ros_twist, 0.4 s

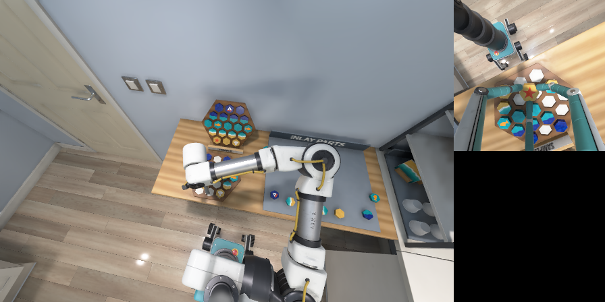R 341 184 81, -2 0 -100, 78 62 -1, 35, tips 0 -24 199, 20 12 199, -21 13 199. Base. Camera 132 15 878, 46 12 -88, 26 -97 0

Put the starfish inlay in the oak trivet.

twist: {linear: {x: -0.010, y: 0.033, z: -0.019}, angular: {x: 0.00, y: 0.00, z: -0.08}}
gripper: {position: 0.020}
thumb: {thumb_x: 0.000, thumb_y: 0.000, thumb_z: 0.000}
index: {index_x: 0.000, index_y: 0.000, index_z: 0.000}
middle: {middle_x: 0.000, middle_y: 0.000, middle_z: 0.000}
cmd_vel: {linear: {x: 0.000, y: 0.000}, angular: {z: 0.000}}
